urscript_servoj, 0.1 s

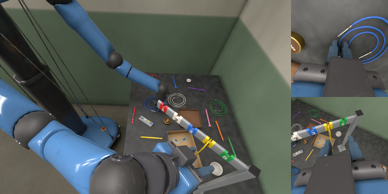R joints 1 62 62 38 -85 -57, 815 -90 542, 51 61 -61, 85 -48 22, 44. L joints 12 29 42 0 -71 -138, 565 321 12, 0 0 -100, -81 58 0, 14. Torso joints 789. Base. Camera 742 -233 913, -27 53 -80, 87 49 3
servoj([0.0150, 1.0783, 1.0772, 0.6658, -1.4897, -0.9935]) # right
rq_move(135) # right
servoj([0.2133, 0.5077, 0.7303, -0.0042, -1.2374, -2.4063]) # left
rq_move(217) # left
set_torso([0.789])
set_base([0.000, 0.000, 0.0000])

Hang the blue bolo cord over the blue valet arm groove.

servoj([0.0148, 1.0799, 1.0730, 0.6658, -1.4881, -0.9947]) # right
servoj([0.2135, 0.5079, 0.7261, -0.0047, -1.2342, -2.4063]) # left
rq_move(255) # left
set_base([0.000, 0.000, 0.0001])
